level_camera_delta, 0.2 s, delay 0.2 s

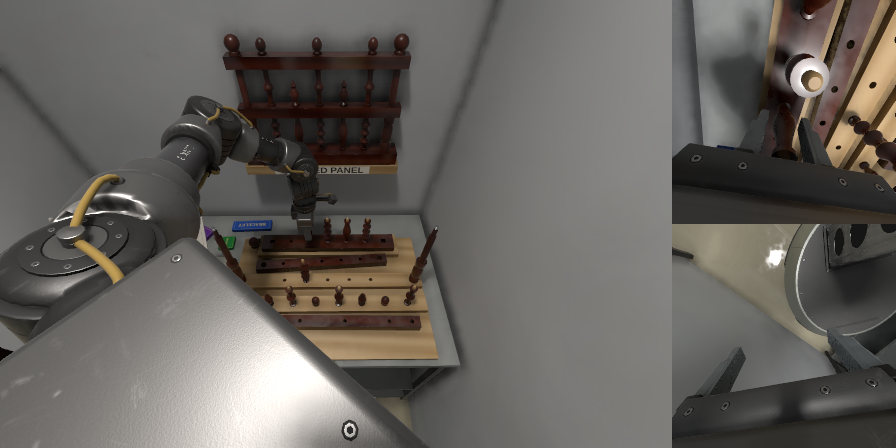R 206 985 -297, -1 100 2, -77 -2 64, 110. L -93 719 572, 0 100 0, 1 0 -100, 40. Base. Head 39 50. Camera 1607, 0 77 64, 100 0 0

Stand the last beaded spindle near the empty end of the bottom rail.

R500500500 L500417492 B500500500 E500500
